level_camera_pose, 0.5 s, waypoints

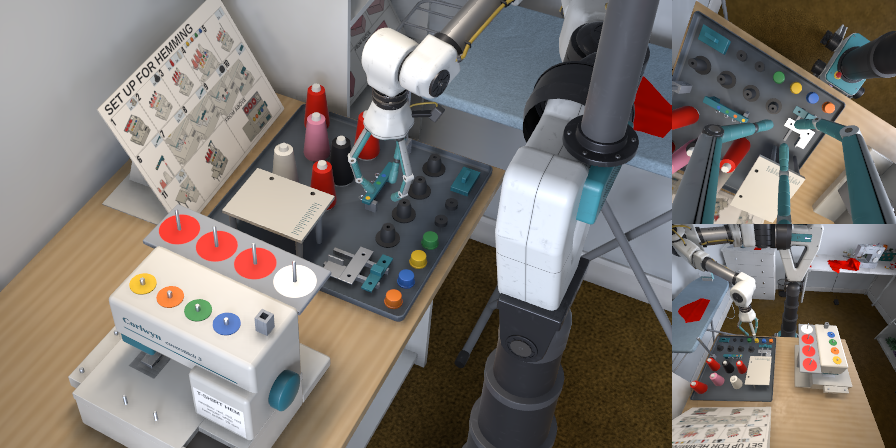R 88 1309 1338, 1 100 0, -46 0 -89, 37, tips 0 -25 200, 22 12 199, -21 12 199. Base. Camera 2243, 0 72 69, 100 0 0
R522827585501600500454500411037t500500500i500500500m500500500 B500500500

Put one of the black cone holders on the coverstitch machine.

R525854592500600500454500411038i501500500m500501500
